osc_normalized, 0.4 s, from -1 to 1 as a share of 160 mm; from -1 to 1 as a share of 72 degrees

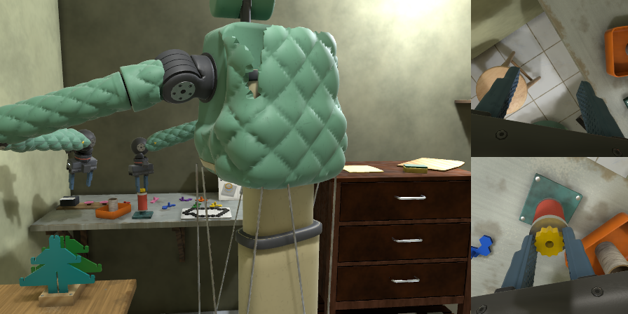R 741 152 137, 0 0 -100, -16 99 0, 30. L 695 439 202, 28 8 -96, 30 -95 0, 66. Base. Camera -979 719 553, 83 -54 -15, -54 -84 0

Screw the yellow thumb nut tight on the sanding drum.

[0.001, 0.005, -0.001, 0.000, -0.001, -0.657, 1.00, 0.000, 0.000, 0.000, 0.000, 0.000, 0.000, -0.19, 0.000, 0.000, 0.000]
